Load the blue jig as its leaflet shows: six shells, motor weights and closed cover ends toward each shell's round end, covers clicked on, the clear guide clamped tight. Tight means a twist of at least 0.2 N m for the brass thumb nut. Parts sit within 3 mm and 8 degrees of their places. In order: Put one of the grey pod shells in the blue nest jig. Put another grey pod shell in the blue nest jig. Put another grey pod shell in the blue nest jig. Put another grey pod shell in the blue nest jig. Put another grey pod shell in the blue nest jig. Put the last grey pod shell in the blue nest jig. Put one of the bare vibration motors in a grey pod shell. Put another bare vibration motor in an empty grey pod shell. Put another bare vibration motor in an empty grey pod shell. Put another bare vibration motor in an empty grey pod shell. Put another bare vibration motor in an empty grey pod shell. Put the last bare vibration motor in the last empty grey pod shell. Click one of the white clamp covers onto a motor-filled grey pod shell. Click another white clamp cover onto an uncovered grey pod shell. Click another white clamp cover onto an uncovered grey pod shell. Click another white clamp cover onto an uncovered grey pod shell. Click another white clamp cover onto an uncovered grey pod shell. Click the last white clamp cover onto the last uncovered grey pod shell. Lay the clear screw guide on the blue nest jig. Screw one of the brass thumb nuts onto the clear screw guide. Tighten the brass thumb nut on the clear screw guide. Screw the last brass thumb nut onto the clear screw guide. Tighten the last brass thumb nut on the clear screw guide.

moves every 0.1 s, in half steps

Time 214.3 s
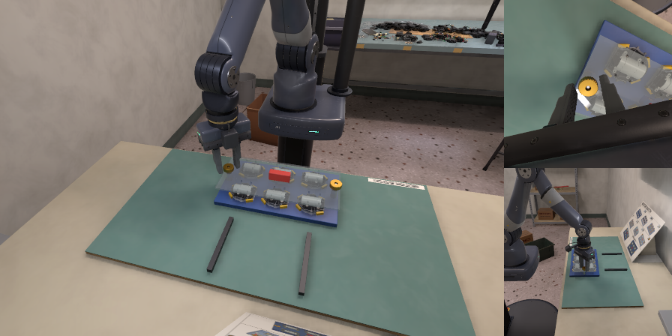C539 R482605380500600500586500552034e511484429

R502498501499390502500
R502498501499388502500
R499500502500396500500
R499500502500434500500
hold
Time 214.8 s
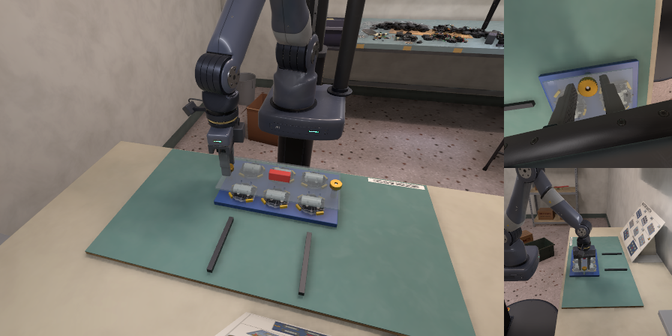C539 R482605380500600500515500599034e511484429

hold
R499498502500500500500
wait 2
R502500501500524500478
R502500501500552500500
R500500500500580500500
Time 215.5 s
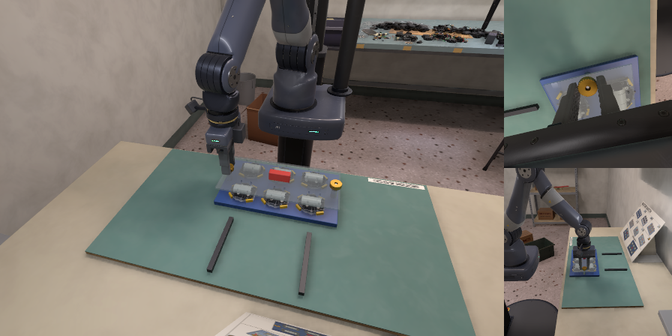C539 R482605380500600500530500596024e511483429

R499500502500602500500
R499500502501614498500
R499500502501616498500
R499500502500620500500
R499498502500618500500
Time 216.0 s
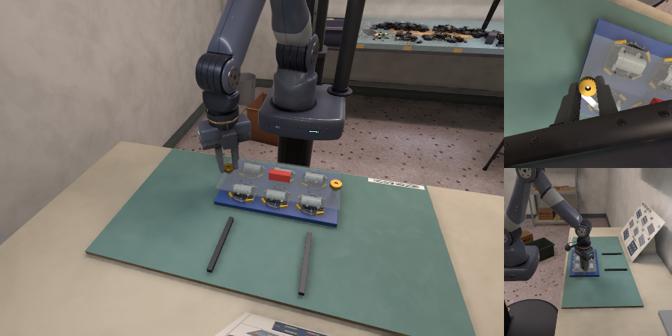C539 R482605380500600500598500521023e511483429

R499498502501616498500
R499498502501616498500
R499500502500618500500
R499500502500618500500
R499500502498618499500
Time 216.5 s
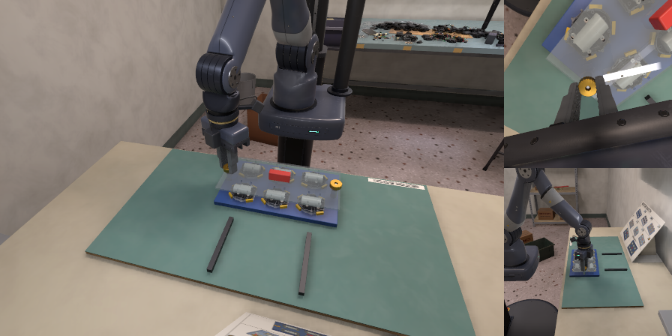C539 R482605380500600500562500422023e511484429

R499500502498612499500
R499500502501596498500
R499498502501578498500
R499498502500572500500
R499498502500568500500
